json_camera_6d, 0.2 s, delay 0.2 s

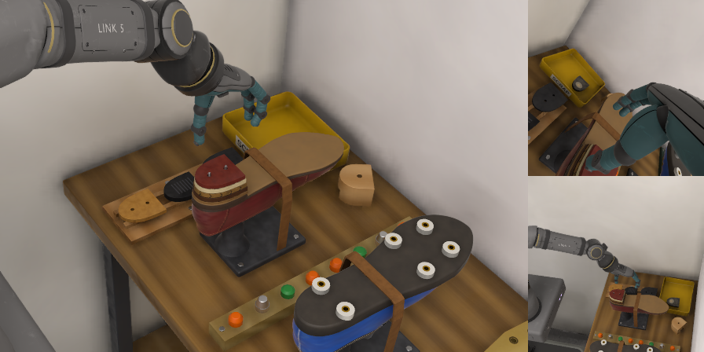R -49 -64 1122, -6 73 68, 80 -38 47, 68, tips 13 -1 105, 18 79 106, 3 79 105. Base. Camera 914, 6 -73 -68
{"arm": {"position": [-0.049, -0.064, 1.122], "rotation": [-0.600, -0.568, 0.563, 0.798, -0.375, 0.472], "gripper": 0.068, "thumb": [0.013, -0.001, 0.105], "index": [0.018, 0.079, 0.106], "middle": [0.003, 0.079, 0.105]}, "base": [0.000, 0.000, 0.000]}

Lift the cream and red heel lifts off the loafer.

{"arm": {"position": [-0.060, -0.019, 1.100], "rotation": [-0.599, -0.568, 0.564, 0.798, -0.370, 0.475], "gripper": 0.068, "thumb": [0.013, -0.001, 0.105], "index": [0.018, 0.079, 0.105], "middle": [0.004, 0.079, 0.105]}, "base": [0.000, 0.000, 0.000]}
